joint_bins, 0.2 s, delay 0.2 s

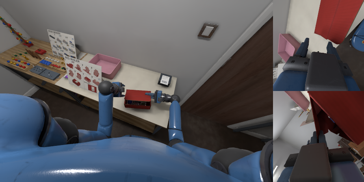R joints 1 3 93 73 -82 43, 498 -14 136, 19 94 -28, -59 -11 -80, 9. L joints -2 -1 143 8 -111 -78, 446 171 236, 50 -15 -85, -86 -13 -49, 63. Torso joints 636. Base. Camera 98 11 809, 53 9 -84, 16 -99 0

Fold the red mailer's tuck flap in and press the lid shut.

128 128 128 128 128 128 12 91 138 114 98 127 145 218 128 128 128 128
